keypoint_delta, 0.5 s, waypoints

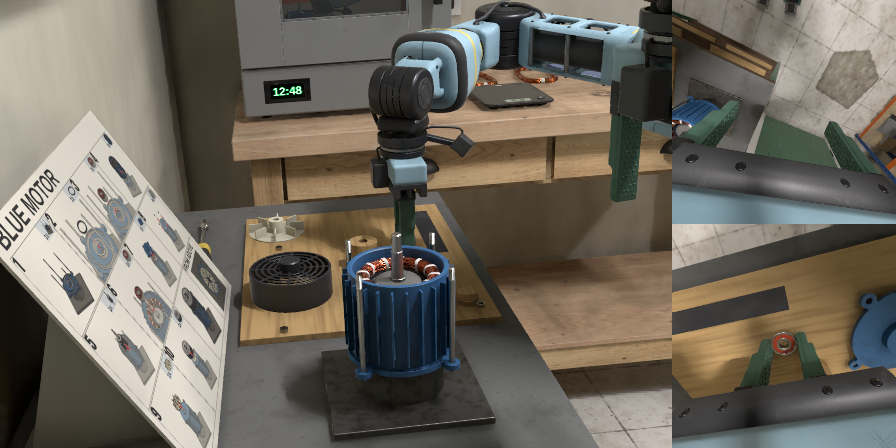R 75 441 1076, 0 100 0, 10 0 -100, 31. L 248 228 579, 0 100 0, 29 0 -96, 110. Base. Camera 479, -2 36 93, 100 6 0

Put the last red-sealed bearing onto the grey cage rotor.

R485380346501499496500499505 L501500500
